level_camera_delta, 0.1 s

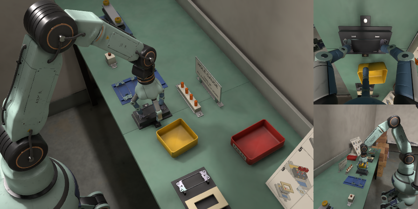R -98 1034 859, 6 99 -9, 99 -7 -7, 78, tips 0 -48 147, 42 24 147, -39 23 147. Base. Camera 1940, -6 76 65, 100 8 0

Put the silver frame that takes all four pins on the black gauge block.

R500505500500500500484t500502500i498498499m501499500 B500500500
